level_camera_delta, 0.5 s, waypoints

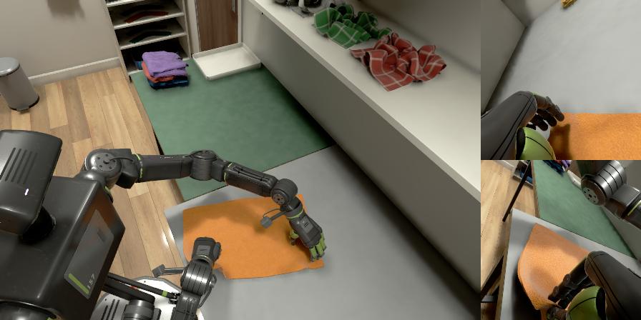R -112 947 413, 0 99 13, 6 -13 99, 2, tips 16 30 124, 23 46 124, 3 48 126, -12 47 122, -28 49 110. L 203 966 450, 4 100 -5, -71 6 70, 62, tips 15 -9 124, 21 -85 125, 4 -86 125, -12 -86 122, -28 -88 109. Base. Camera 1803, 0 76 65, 100 0 0

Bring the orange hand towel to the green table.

R504502500500500500498t502528490i496487494m501492496r500500500 L506502500501500501508t500504500i500496500m500496500r500496500l500498500 B500500500
